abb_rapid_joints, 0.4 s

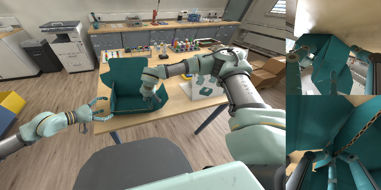R joints 99 31 -108 113 -135 87 154, 525 -123 46, 35 -2 -94, 5 100 0, 0, tips 0 -10 145, 2 4 145, -7 1 145. L joints 43 63 -59 130 -131 35 142, 461 130 67, 50 -74 -45, 31 64 -70, 94, tips 0 55 147, 47 -27 146, -48 -27 147. Torso joints 326. Base. Head -11 46. Camera 104 -15 512, 68 -14 -72, -19 -98 0
T_ROB_R: MoveAbsJ [98.9,30.8,-108.0,112.9,-135.0,87.5,153.8], vmax, fine, tool0;
T_ROB_R: g_MoveTo 0.0;
T_ROB_R: Set_thumb [0.0,-10.3,145.1];
T_ROB_R: Set_index [1.6,4.4,144.9];
T_ROB_R: Set_middle [-7.5,0.8,145.3];
T_ROB_L: MoveAbsJ [42.8,63.4,-58.8,130.2,-130.7,35.1,142.5], vmax, fine, tool0;
T_ROB_L: g_MoveTo 93.9;
T_ROB_L: Set_thumb [0.0,55.2,146.7];
T_ROB_L: Set_index [47.4,-27.4,146.5];
T_ROB_L: Set_middle [-47.6,-27.4,146.8];
Set_torso [325.6];
Set_base [0.0,0.0,0.0];
Set_head [-11.2,45.8];

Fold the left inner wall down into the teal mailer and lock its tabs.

T_ROB_R: MoveAbsJ [98.3,30.8,-108.1,112.7,-134.9,87.1,153.7], vmax, fine, tool0;
T_ROB_R: g_MoveTo 18.8;
T_ROB_R: Set_thumb [0.0,8.6,134.3];
T_ROB_R: Set_index [-19.4,-11.5,125.8];
T_ROB_R: Set_middle [18.4,-10.3,126.7];
T_ROB_L: MoveAbsJ [44.2,63.1,-59.9,128.9,-127.8,34.7,139.6], vmax, fine, tool0;
T_ROB_L: g_MoveTo 107.2;
T_ROB_L: Set_thumb [0.0,61.7,146.8];
T_ROB_L: Set_index [53.4,-30.3,146.5];
T_ROB_L: Set_middle [-53.5,-30.7,146.8];
